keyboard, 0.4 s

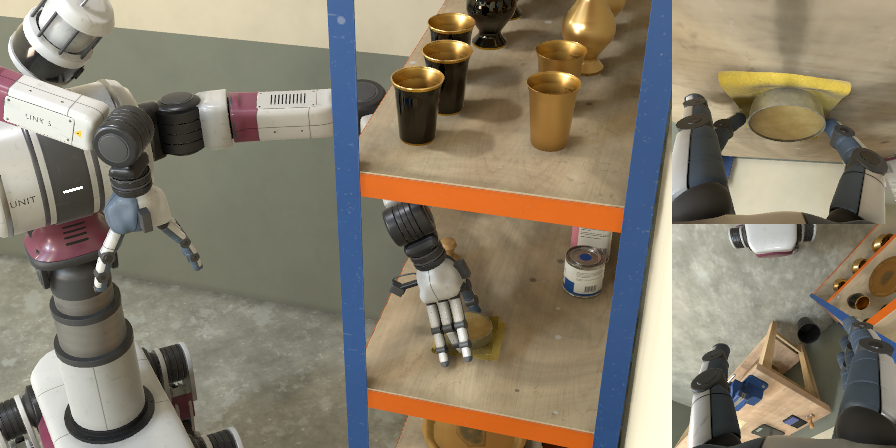R -334 936 1307, 0 100 0, 89 0 45, 126, tips 0 -75 145, 23 74 147, 0 74 147, -23 74 147. L 184 1169 1421, 43 89 -14, 31 0 95, 91, tips 0 56 145, 23 -90 139, 0 -52 147, -23 -93 137. Camera 1194, -2 55 83, 100 4 0

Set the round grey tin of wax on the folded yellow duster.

L> a10 r37 w3 x1 thumb 0 -1 0 index 0 -9 -7 middle 0 1 0 ring 0 -1 -1
